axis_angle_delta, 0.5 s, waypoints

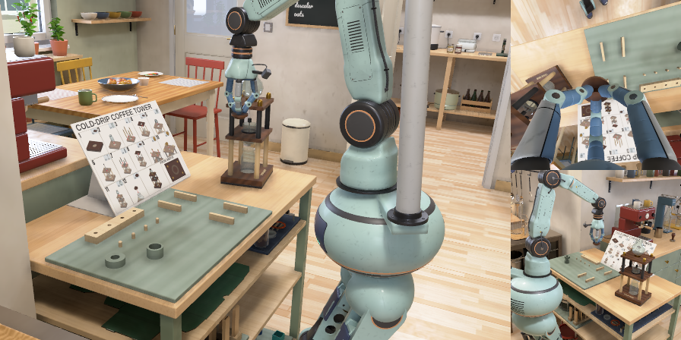R 326 -213 324, 0 0 -100, 91 41 0, 10, tips 0 -13 145, 11 7 145, -11 7 146. Base. Camera 257 1270 657, 1 -94 -33, -100 -3 4

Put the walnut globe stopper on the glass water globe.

position: -1.2 -15.4 10.3; rotation: 0.01 0.01 -1.00 17.1; gripper: 2.1; thumb: 0.0 2.4 -1.6; index: -2.9 -1.8 -2.5; middle: 3.1 -1.8 -2.5
base: 0.0 0.0 0.0
